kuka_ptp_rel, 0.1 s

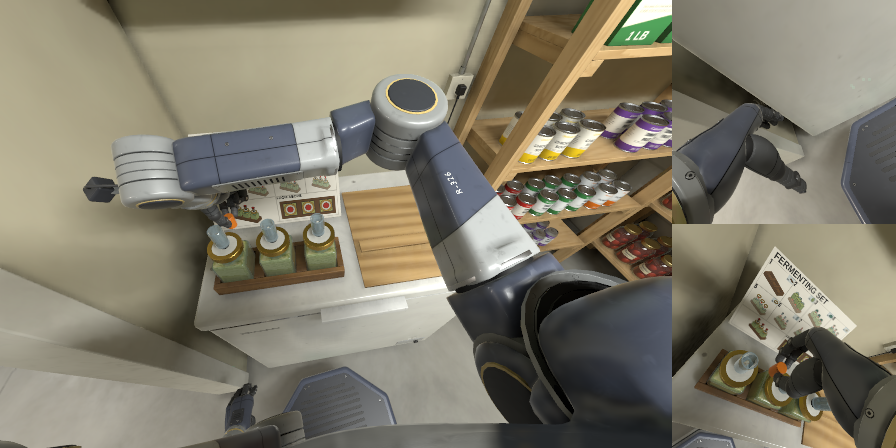R joints -11 103 -93 80 67 -95 96, 468 122 1104, 0 -1 -100, 99 -14 0, 13, tips 15 34 124, 24 62 125, 6 61 125, -10 43 56, -22 42 51. L joints 87 -21 7 52 57 -50 -139, 171 237 521, 0 0 -100, -100 1 0, 96, tips 15 12 123, 21 -106 124, 4 -106 125, -13 -107 122, -28 -104 102. Torso joints 628. Base. Head -14 52. Camera 106 -18 1483, 60 -15 -79, -25 -97 0

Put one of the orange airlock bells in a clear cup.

R: PTP_REL {A1 -2.18, A2 -0.44, A3 -0.23, A4 -3.10, A5 -0.24, A6 0.60, A7 -1.34}
R: GRIP(0.0)
L: PTP_REL {A1 0.01, A2 0.03, A3 0.00, A4 -0.09, A5 0.04, A6 0.04, A7 -0.08}
